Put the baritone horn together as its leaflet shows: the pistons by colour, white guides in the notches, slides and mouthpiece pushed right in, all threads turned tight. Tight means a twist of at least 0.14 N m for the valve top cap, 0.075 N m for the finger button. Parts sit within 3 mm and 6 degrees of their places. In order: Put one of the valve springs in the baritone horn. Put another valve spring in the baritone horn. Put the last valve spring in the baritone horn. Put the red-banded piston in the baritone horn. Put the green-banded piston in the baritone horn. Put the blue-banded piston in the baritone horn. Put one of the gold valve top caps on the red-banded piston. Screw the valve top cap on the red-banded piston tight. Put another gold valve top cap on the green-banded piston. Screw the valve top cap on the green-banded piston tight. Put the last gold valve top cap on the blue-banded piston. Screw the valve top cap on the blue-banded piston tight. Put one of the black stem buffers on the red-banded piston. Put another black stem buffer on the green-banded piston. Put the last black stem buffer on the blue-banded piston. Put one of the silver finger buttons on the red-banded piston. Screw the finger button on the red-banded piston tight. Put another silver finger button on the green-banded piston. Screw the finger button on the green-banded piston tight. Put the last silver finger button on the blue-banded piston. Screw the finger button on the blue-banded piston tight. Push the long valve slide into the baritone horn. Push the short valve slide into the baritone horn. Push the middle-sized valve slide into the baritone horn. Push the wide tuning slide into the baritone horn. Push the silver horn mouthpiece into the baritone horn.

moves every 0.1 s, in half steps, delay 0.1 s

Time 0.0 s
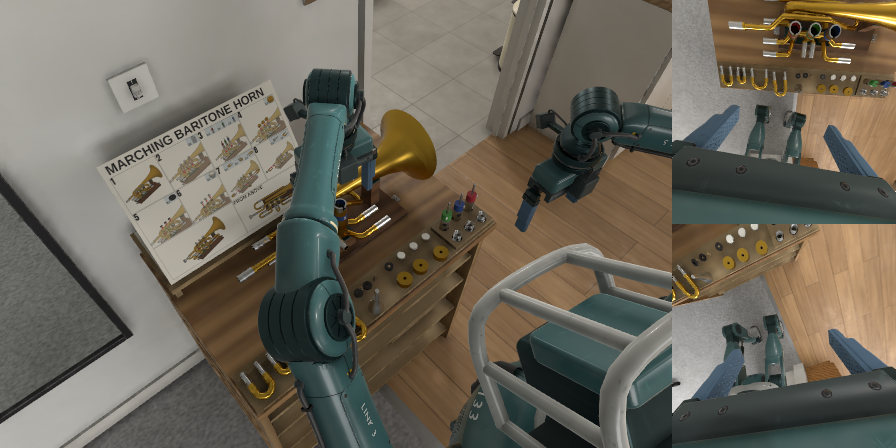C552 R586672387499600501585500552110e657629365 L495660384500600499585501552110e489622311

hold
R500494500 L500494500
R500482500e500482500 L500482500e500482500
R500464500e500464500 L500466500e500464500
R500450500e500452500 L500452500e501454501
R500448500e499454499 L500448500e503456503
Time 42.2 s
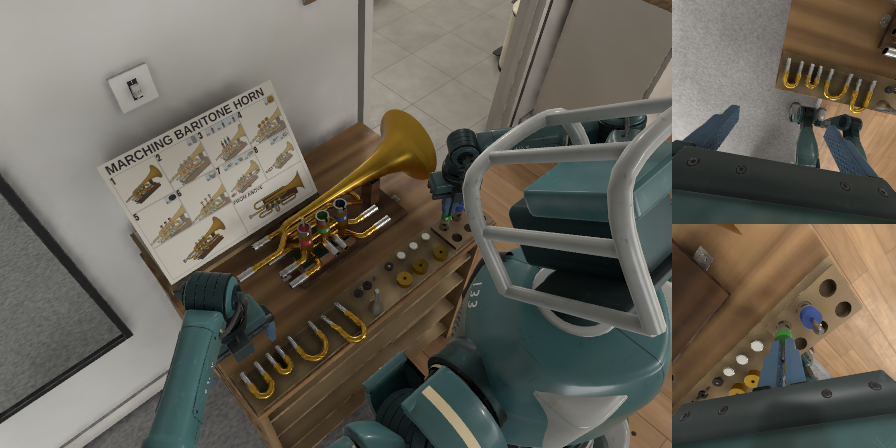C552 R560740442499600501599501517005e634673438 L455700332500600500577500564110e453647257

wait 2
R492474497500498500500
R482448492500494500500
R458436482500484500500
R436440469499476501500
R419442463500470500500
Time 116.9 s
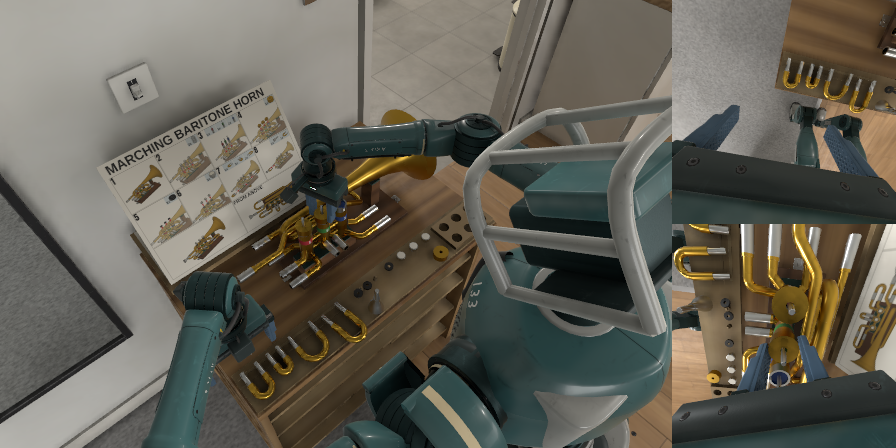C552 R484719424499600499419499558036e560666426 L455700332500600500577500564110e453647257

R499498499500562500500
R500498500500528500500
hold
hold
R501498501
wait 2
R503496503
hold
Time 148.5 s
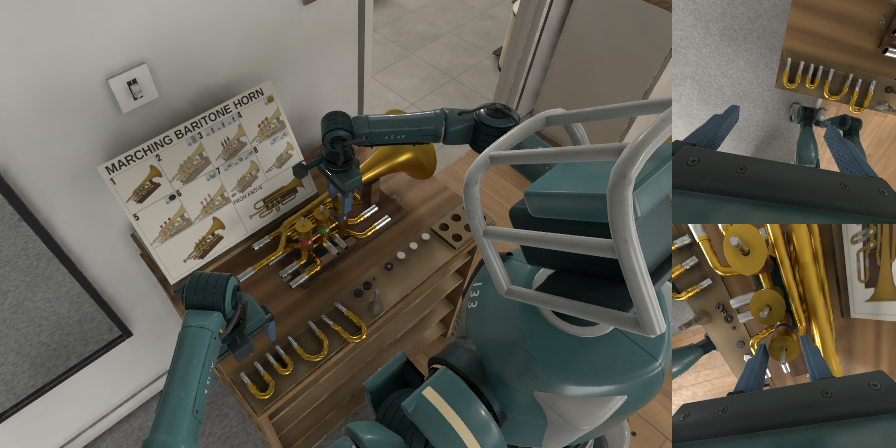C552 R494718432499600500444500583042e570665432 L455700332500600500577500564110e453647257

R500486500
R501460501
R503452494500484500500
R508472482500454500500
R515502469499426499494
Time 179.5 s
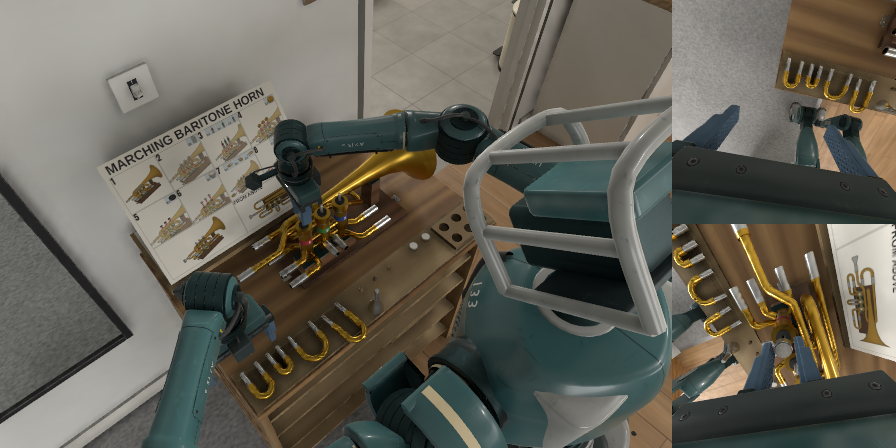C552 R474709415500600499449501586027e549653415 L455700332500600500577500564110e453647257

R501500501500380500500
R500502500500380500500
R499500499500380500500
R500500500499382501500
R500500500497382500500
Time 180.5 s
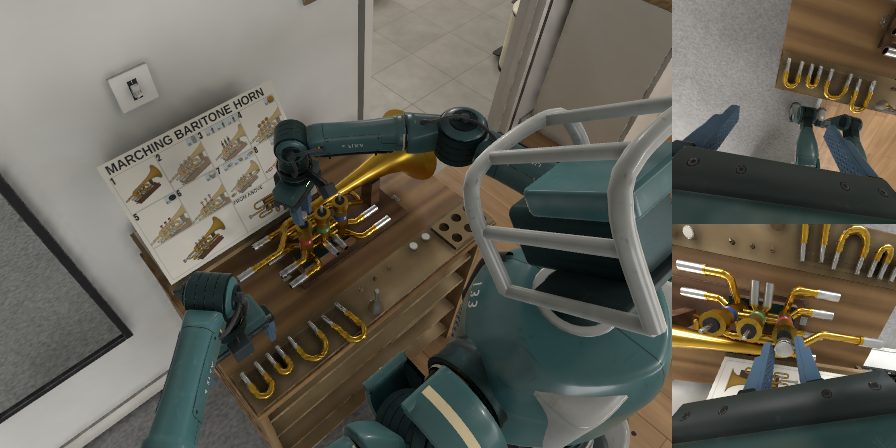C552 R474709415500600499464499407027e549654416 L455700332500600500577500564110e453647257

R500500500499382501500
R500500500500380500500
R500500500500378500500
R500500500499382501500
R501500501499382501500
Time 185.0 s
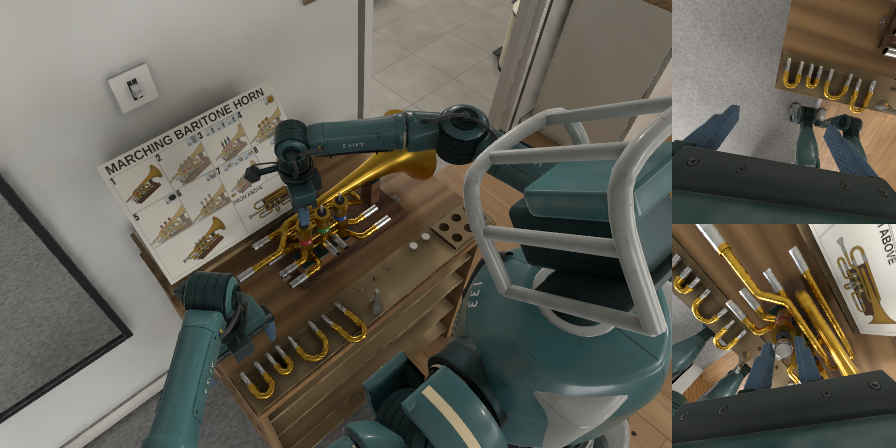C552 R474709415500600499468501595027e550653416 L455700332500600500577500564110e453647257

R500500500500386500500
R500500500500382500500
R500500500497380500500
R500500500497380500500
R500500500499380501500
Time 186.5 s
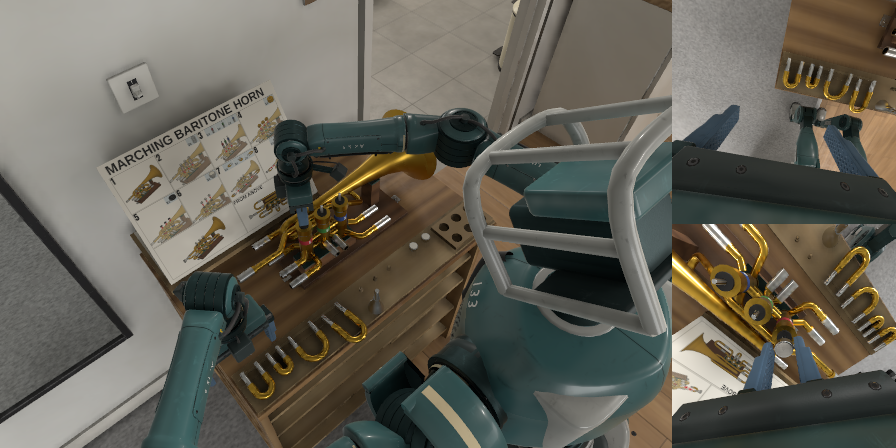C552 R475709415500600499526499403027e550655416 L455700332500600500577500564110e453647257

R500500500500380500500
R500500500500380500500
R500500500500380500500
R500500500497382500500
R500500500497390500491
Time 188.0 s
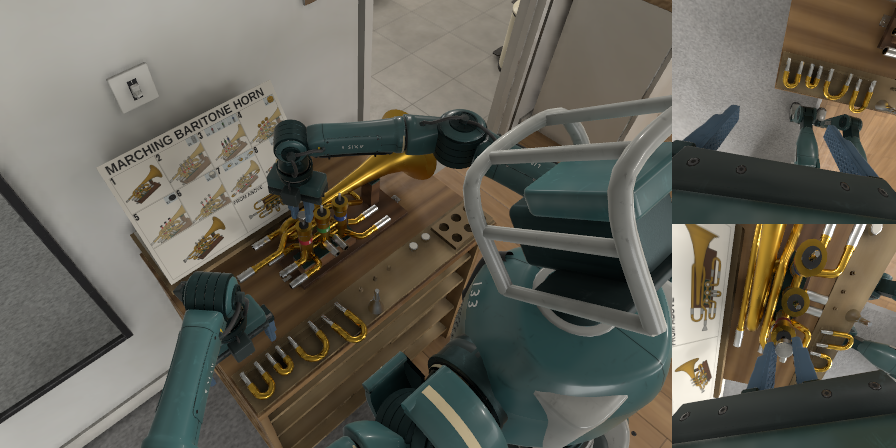C552 R475709415500600499591499458022e549655416 L455700332500600500577500564110e453647257

R499500501500620500500
R499500501501620499500
R500500500503618500500
R500500500503620500500
R500500500501618499500
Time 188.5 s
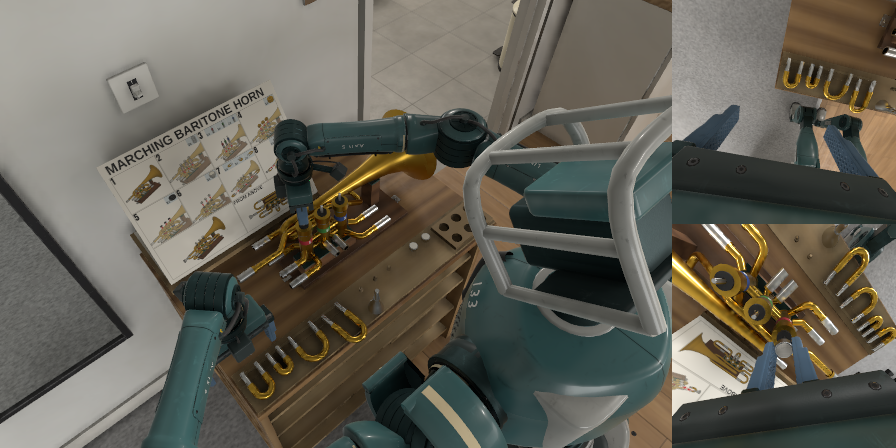C552 R475709415500600498506498400022e550655416 L455700332500600500577500564110e453647257

R500500503501618499500
R501500501501620499500
R501500501501620499500
R501500501501618499500
R501498501503620497500
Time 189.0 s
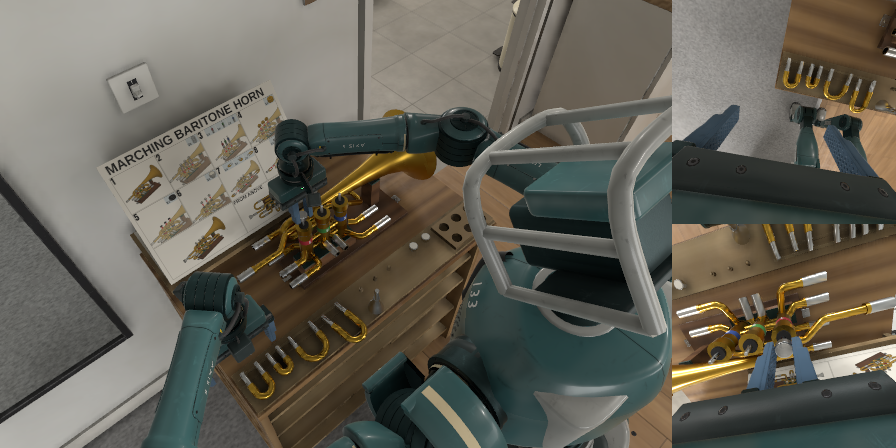C552 R474709415499600498422498438022e550655416 L455700332500600500577500564110e453647257

R501498501503620497500
R501500501501620499500
R501500501501620499500e497490497
R501500501501620499500
R500500500501620499500
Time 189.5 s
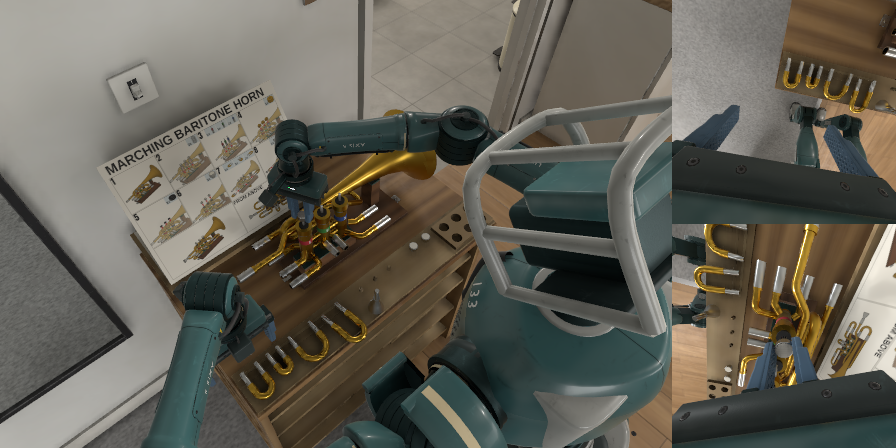C552 R474709415499600498412500548022e550653416 L455700332500600500577500564110e453647257

R501500501501612499500
R500500500500574500500
hold
R500498500500504500500
hold
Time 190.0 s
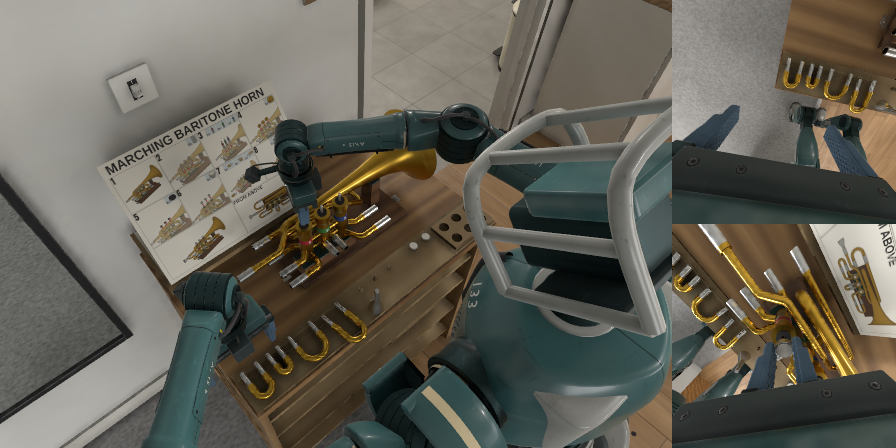C552 R474709415500600498469501595022e550652416 L455700332500600500577500564110e453647257

R500498500500500500510
R500500500500500500505
hold
R500500500
R500500500500492500500
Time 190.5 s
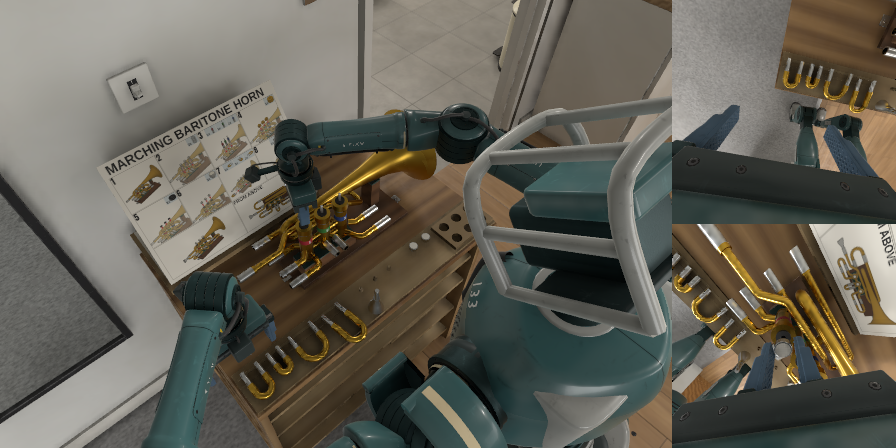C552 R474709415500600498469501595027e550652416 L455700332500600500577500564110e453647257

R500500500500452500500
R500500500500408500500
R500500500500386500500
R500500500499380501500
R500500500499382501500
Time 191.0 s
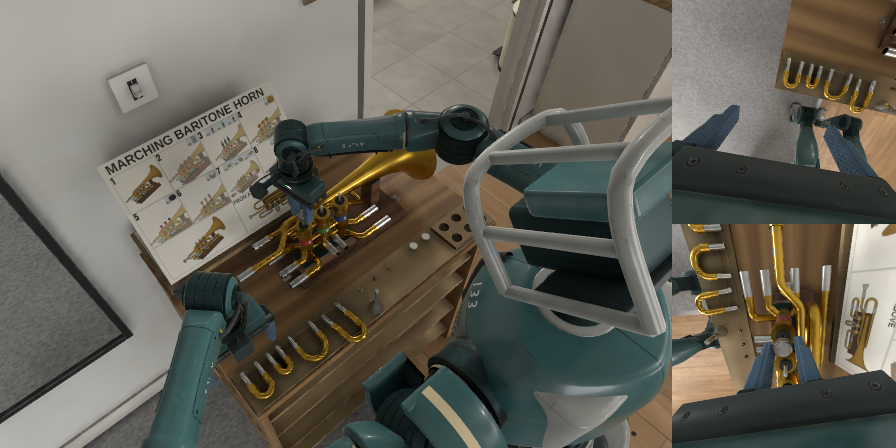C552 R475709415500600499424501566027e550653416 L455700332500600500577500564110e453647257

R500500500500380500500
R500500500500380500500
R499500499500380500500
R500500500499380501500
R500500500499380501500
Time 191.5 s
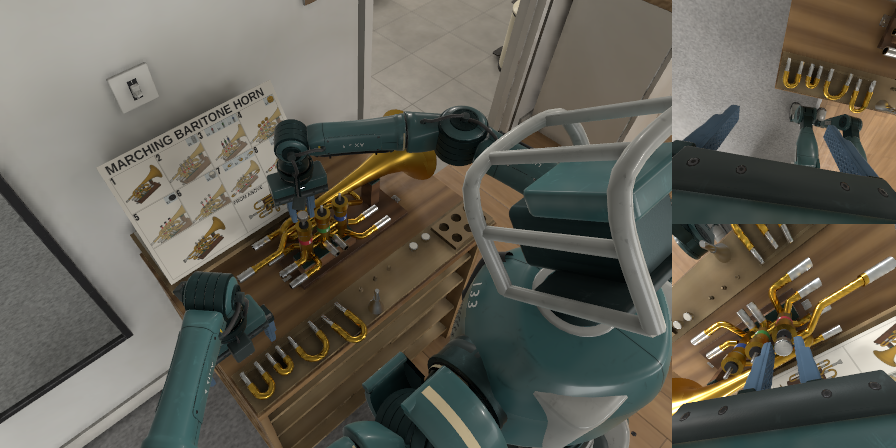C552 R474709415500600499410499456027e550654416 L455700332500600500577500564110e453647257

R500500500500382500500
R500500500500382500500
R500500500499380499500
R500500500499380499500
R500500497499380501500
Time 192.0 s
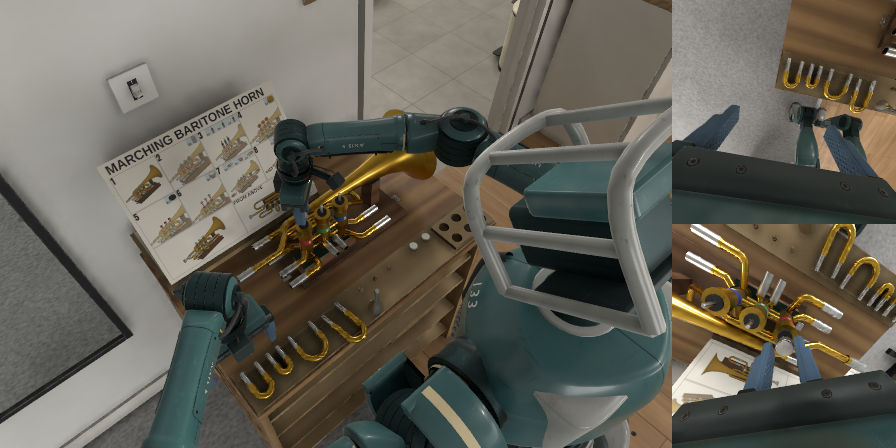C552 R475709415500600499496499400027e549654416 L455700332500600500577500564110e453647257

R500500500499382501500
R500500503499382501500
R500500500500380500500
R500500500500380500500
R500500500499380501500
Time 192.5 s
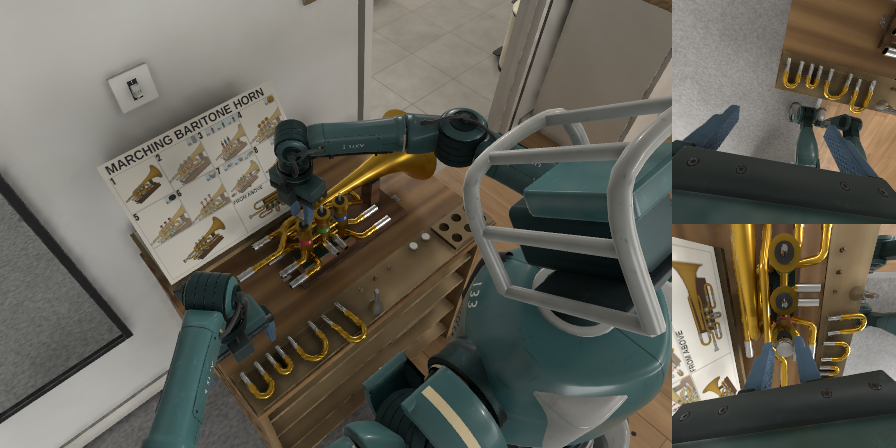C552 R475709415500600499580499440027e550655416 L455700332500600500577500564110e453647257

R500500500497382500500
R500500500500388500491
R499500499500428500500
hold
hold
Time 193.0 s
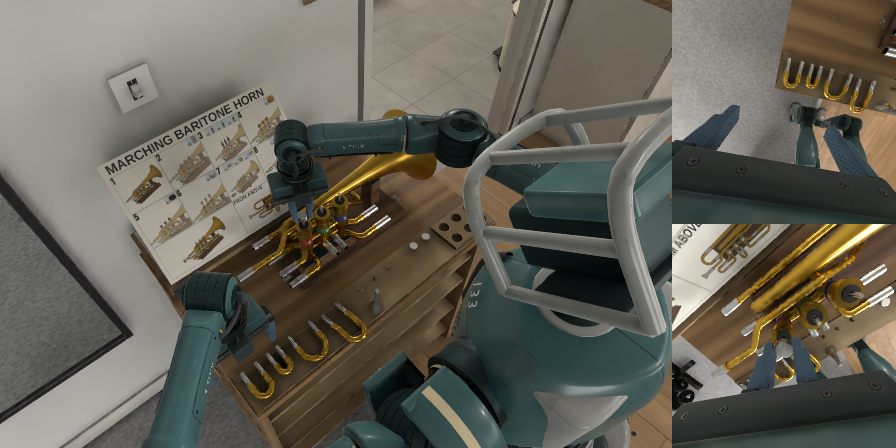C552 R474709415500600499595501531022e550655416 L455700332500600500577500564110e453647257

R500500500500508500500
R500500500500546500495
R500500500500588500500
R500500500500610500500
R500500500500614500500
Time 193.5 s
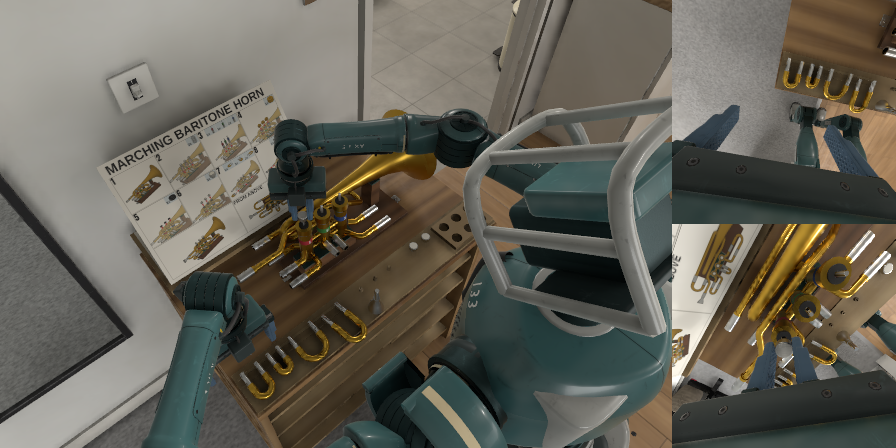C552 R475709415500600499599500490022e550655416 L455700332500600500577500564110e453647257

R500500500501614499500
R500500500503616500500
R499500499503616500500
R499500501501616501500
R499500501500616500500
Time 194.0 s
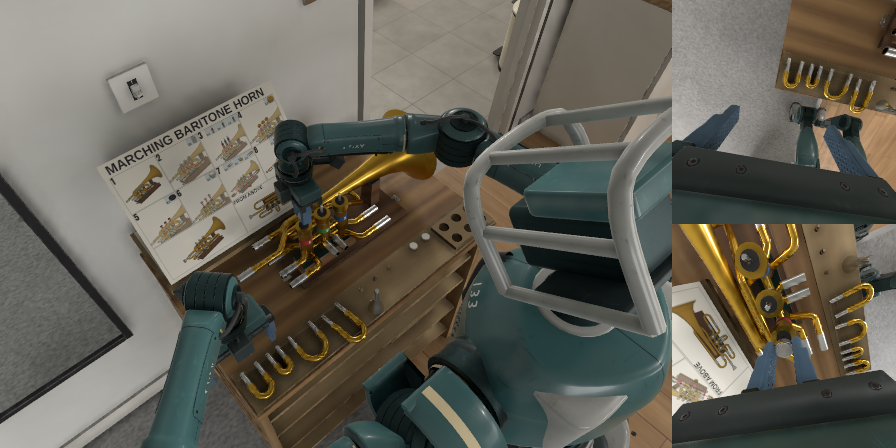C552 R475709415500600499543499410022e550655416 L455700332500600500577500564110e453647257

R499500501500614500500
R500500500501616499500
R500500500503616500500
R500500500503614500500
R500500503501616499500
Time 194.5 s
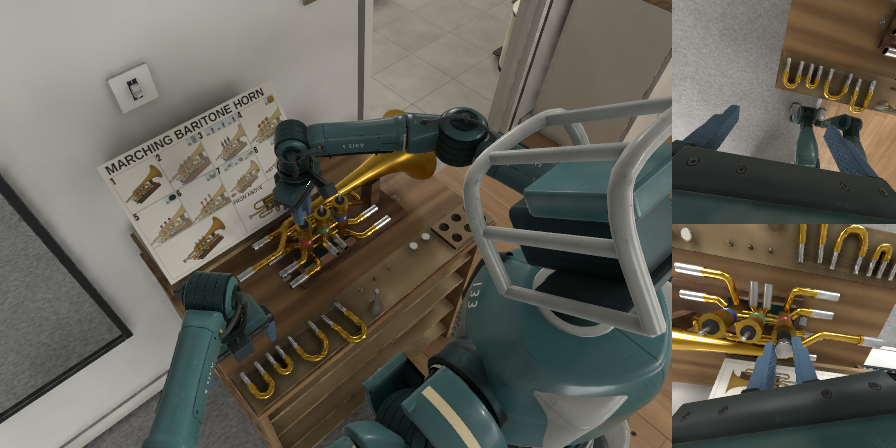C552 R475709415500600498453498411022e550654416 L455700332500600500577500564110e453647257

R500500503501616499500
R501500501501616499500
R501500501501616499500
R501500501501616499500
R501500501501616499500
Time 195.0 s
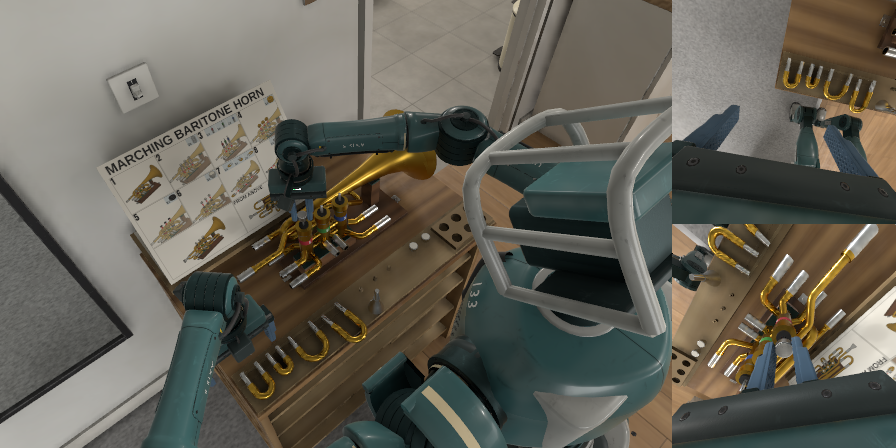C552 R474709415499600498400499506022e550654416 L455700332500600500577500564110e453647257

R501500501501614499500
R501500501500604497500
R501500501500588497500
R501500501501556499500
hold
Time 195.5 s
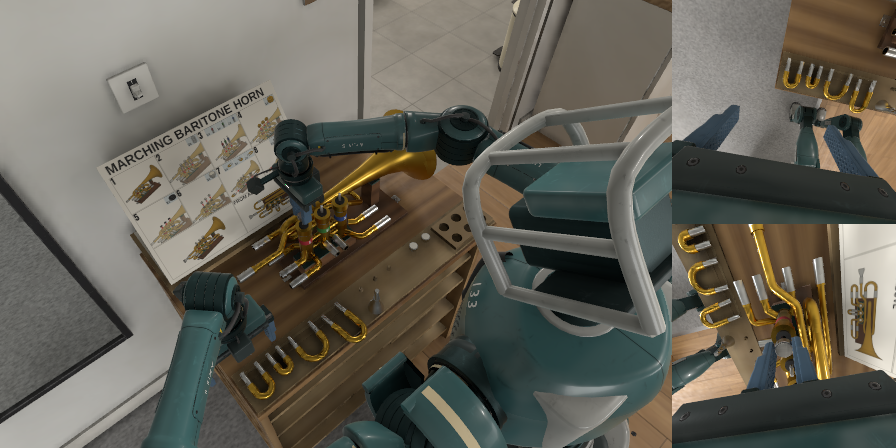C552 R474709415500600498442501581022e550653416 L455700332500600500577500564110e453647257

R500500500500504500500
hold
R500500500500498500500
R500500500500482500500
R500500500500468500500
R500500500500474500500
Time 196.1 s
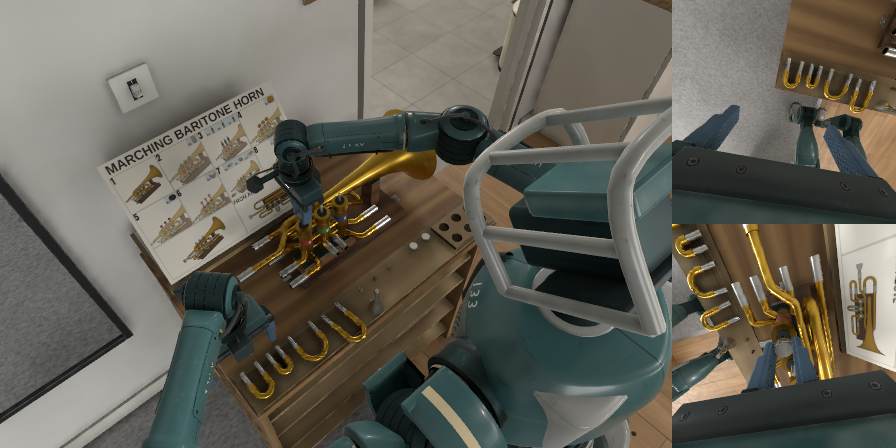C552 R475709415500600499441501581022e550653416 L455700332500600500577500564110e453647257

R500500500500490500510
R500500500500498500508
hold
hold
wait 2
R506474500500488500500
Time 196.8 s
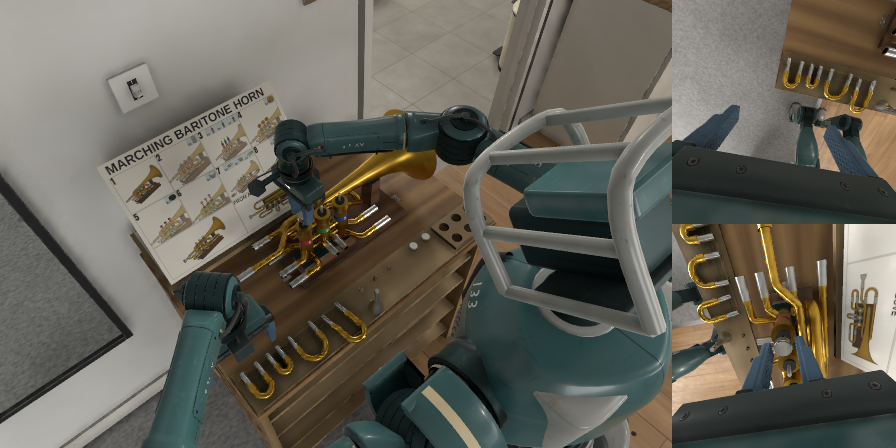C552 R475709415500600499432501573030e550653416 L455700332500600500577500564110e453647257

R514452503500472500508
R528460507500442500500
R541492509499416499500
R548512510499402499500
R551520510499398499500
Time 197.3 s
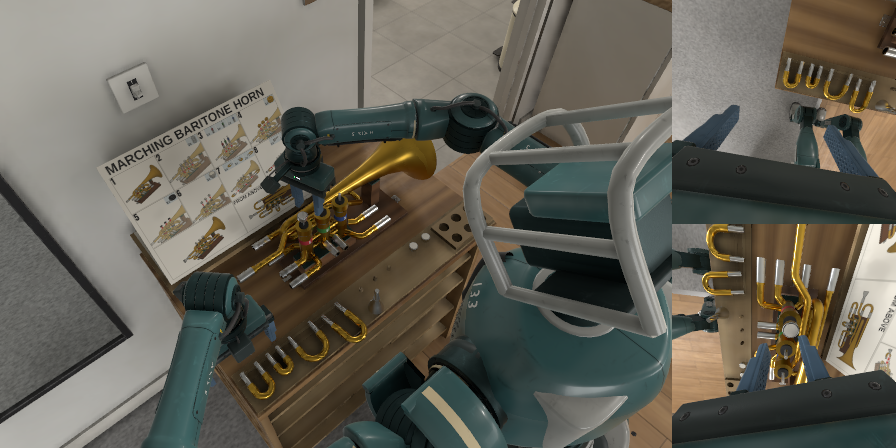C552 R480702416500600499410500543038e554650421 L455700332500600500577500564110e453647257

R549526509499398499500
R549528509497398500500
R549530509499398499500
R551530510499398499500
R549530509499398499500
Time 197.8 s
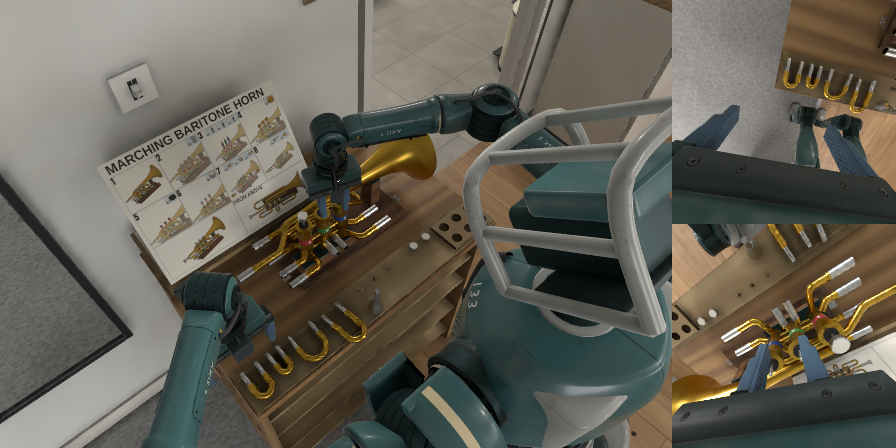C552 R493709419500600499411500455038e566653430 L455700332500600500577500564110e453647257

R548530510499398499500
R549530509499398499500
R549530509499400499500e540508520
R549530509497398500500
R546530509497398500500
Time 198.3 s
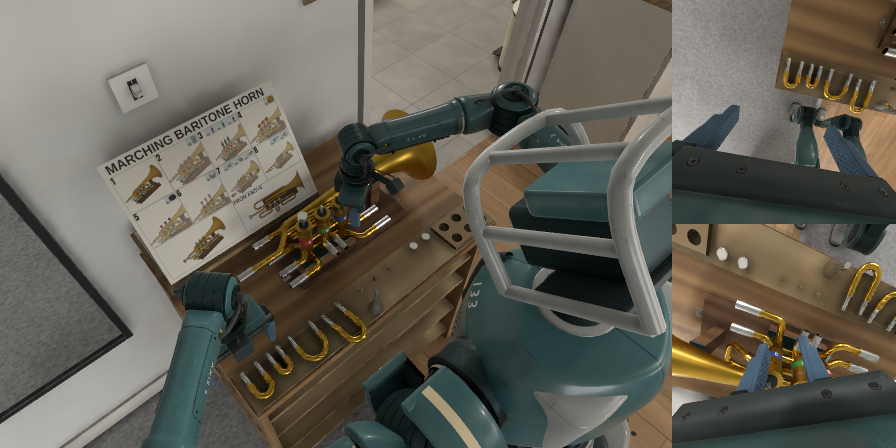C552 R505717421501600500482501402038e578657437 L455700332500600500577500564110e453647257

R548530510499398499500
R548530510499398499500
R549530509497398500500
R549528509497398500500
R549530509497398500500
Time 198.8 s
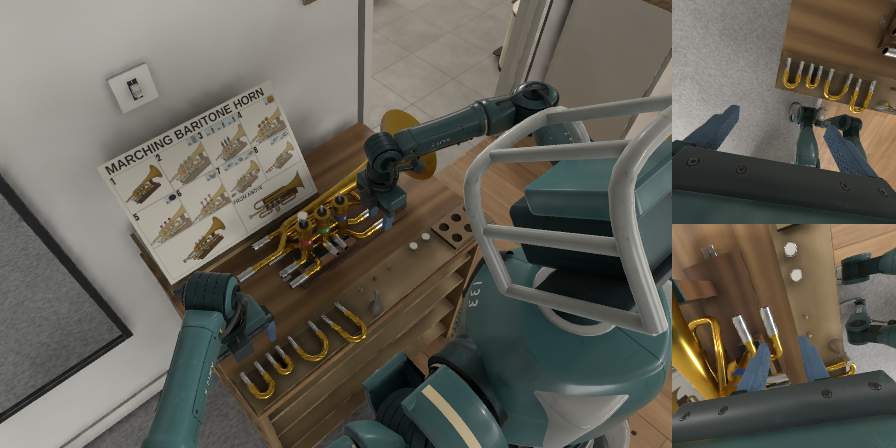C552 R518725424500600500567500426038e590660441 L455700332500600500577500564110e453647257

R549532509500398500500
R546532509500400500500
R546534509499398499500
R549544509497398500500e541506503
R546550509497402500500
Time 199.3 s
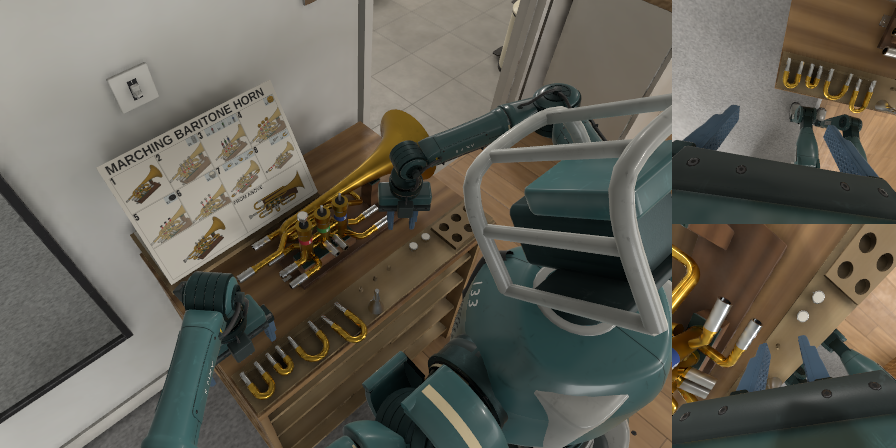C552 R530733426500600501600500508038e602663443 L455700332500600500577500564110e453647257

R537556507499422501500
R527558505500444500500
R515538502500472500500
R504512502500490500500
hold
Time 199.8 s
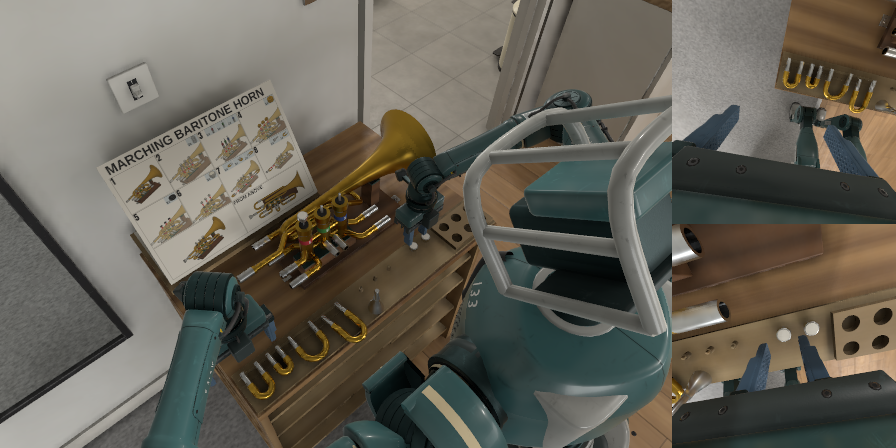C552 R539746428499600500578501563038e609667443 L455700332500600500577500564110e453647257

hold
R500522500
R500544500
R500552500
R499544499
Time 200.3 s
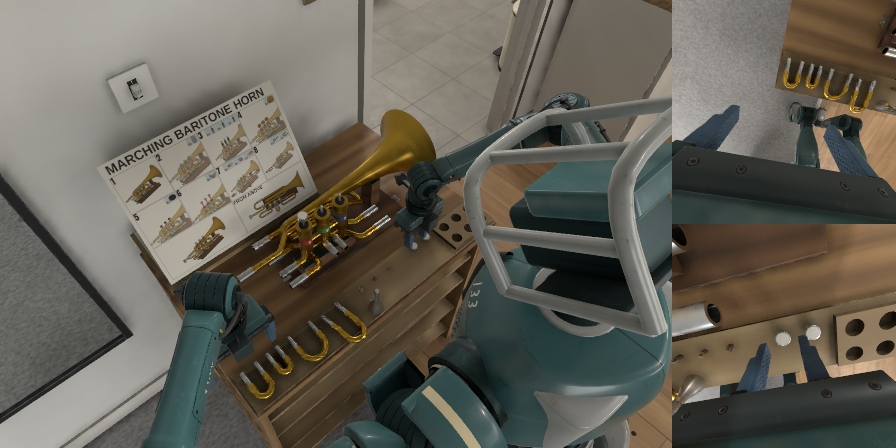C552 R539751428499600500576501564038e608669442 L455700332500600500577500564110e453647257

R499526499
R500510500
hold
R500500500501500501480
hold
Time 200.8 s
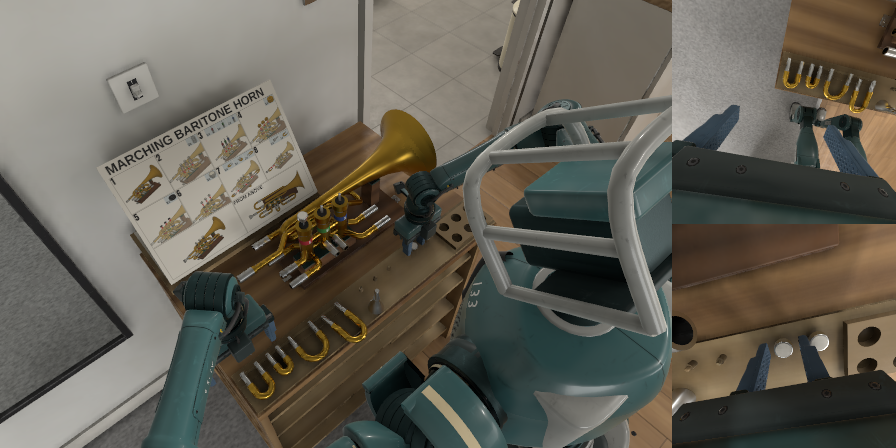C552 R539757428499600500577501564038e607672442 L455700332500600500577500564110e453647257

R500500500500500500500
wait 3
R500500500500500500495
hold
hold
R500468500
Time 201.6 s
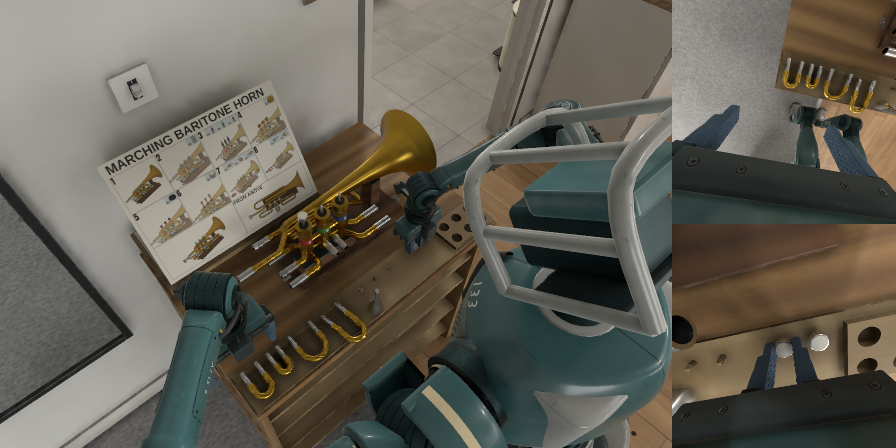C552 R539757428499600500577501564022e607672442 L455700332500600500577500564110e453647257

R497436500
R486412499500496500500
R475406499500492500500
R459406497500488500500
R445412497499484499500e450456500
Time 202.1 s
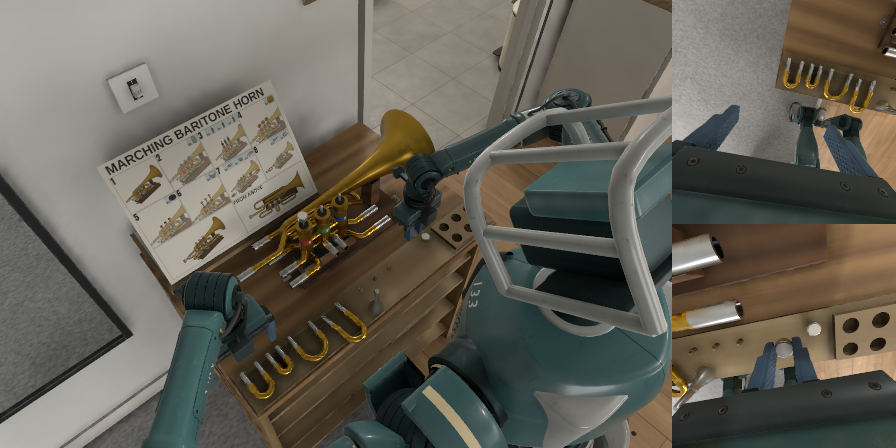C552 R536740428498600500575501567022e607665443 L455700332500600500577500564110e453647257

R427422495499478499500
R415434494500474500500
R407442494500472500500
R404444494500472500500
R405446492500472500500
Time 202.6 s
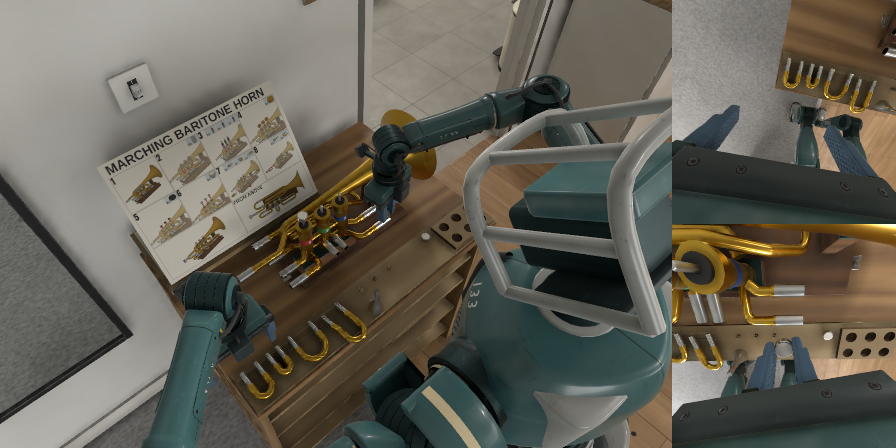C552 R517721426499600499560501580022e590657441 L455700332500600500577500564110e453647257

R405444495501470501500
R404446494501470501500
R407448494501472501500
R420454493501476501500
R436462496501482501500
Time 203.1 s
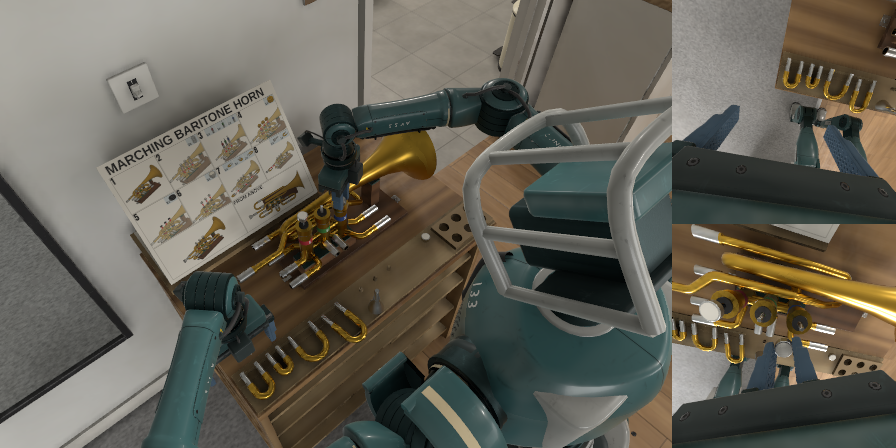C552 R493707424500600499537501593022e568652431 L455700332500600500577500564110e453647257

R465478497500490500500
hold
R499500501
R500500503501500501500
R500504500
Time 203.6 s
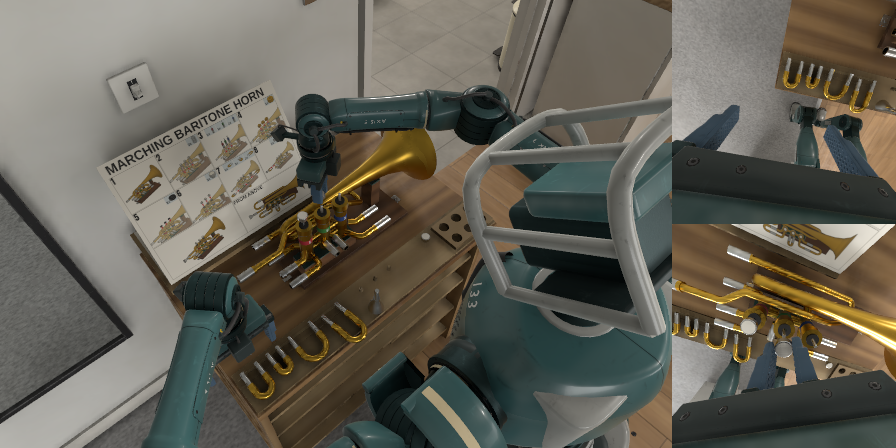C552 R484702423499600499529501596022e559650425 L455700332500600500577500564110e453647257

R501516499
R503528500
R503528500
R501524499
R500518500
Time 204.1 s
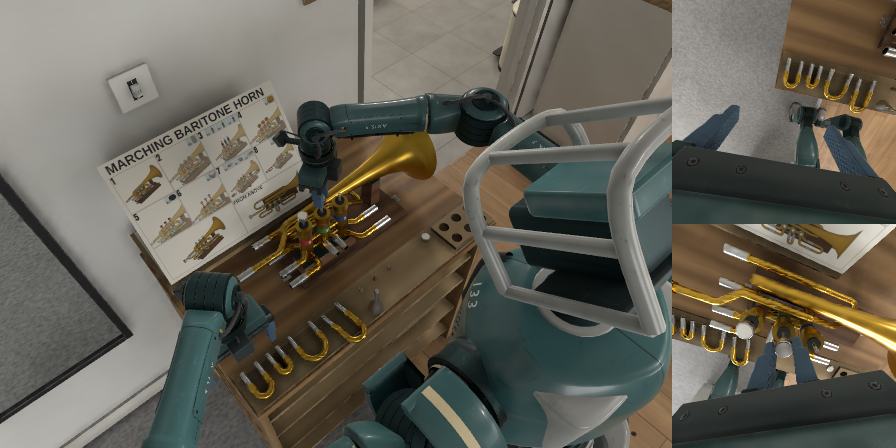C552 R484706424499600499529501596022e560652426 L455700332500600500577500564110e453647257

R500514500
hold
hold
hold
R500502500500548500500
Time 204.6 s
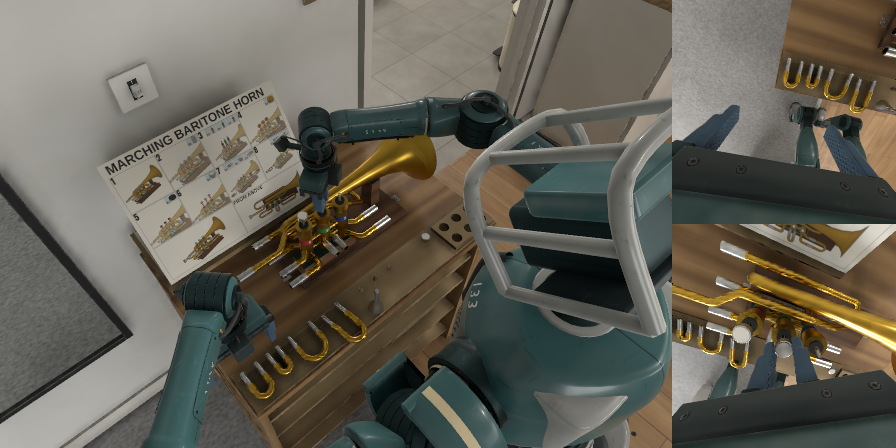C552 R484708423499600499529501596022e560653426 L455700332500600500577500564110e453647257

R500502500500596500500
R500502500500620500500
R500502500500620500500
R500502500500622500500
R500502500500622500500e499490499
